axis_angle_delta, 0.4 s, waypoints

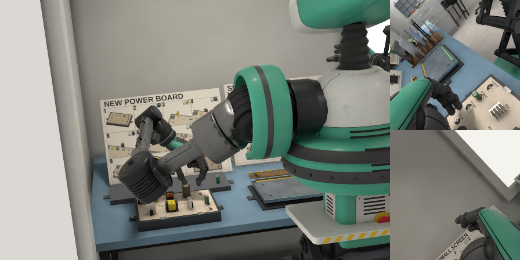R 528 -167 1207, 56 82 -5, 82 -56 11, 96, tips 15 -12 123, 21 106 124, 4 106 125, -13 107 122, -28 104 102. L 434 307 891, 1 -3 -100, 14 99 -3, 25, tips 16 -27 124, 24 -67 125, 6 -67 126, -10 -40 65, -22 -40 58. Base. Camera -989 482 1505, 94 -13 -31, -16 -99 -6

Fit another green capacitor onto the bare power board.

right position: 0.0 0.0 0.0
left position: 8.5 6.2 -1.1; rotation: 0.04 0.04 1.00 28.0; gripper: 2.5; thumb: 0.0 0.0 0.0; index: 0.0 0.1 0.0; middle: 0.0 -0.1 0.0; ring: 0.0 0.0 0.1; little: 0.1 0.1 0.1
base: 0.0 0.0 0.0
